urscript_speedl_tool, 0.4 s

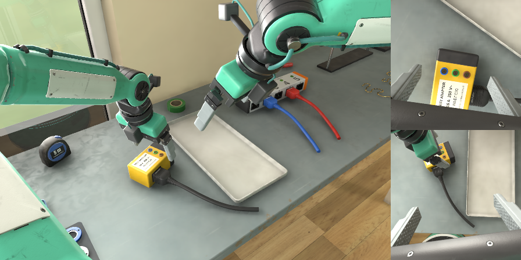R 47 306 464, -32 88 35, 70 -3 71, 110. L -113 494 575, 14 97 22, 84 0 -54, 100. Camera 1416, -1 61 79, 100 2 0

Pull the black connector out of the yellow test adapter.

speedl(in_tool([0.000, 0.000, 0.000, 0.00, 0.00, 0.00]), a=5) # right
rq_move(0) # right
speedl(in_tool([-0.002, -0.003, 0.095, 0.01, 0.02, -0.01]), a=5) # left
rq_move(23) # left
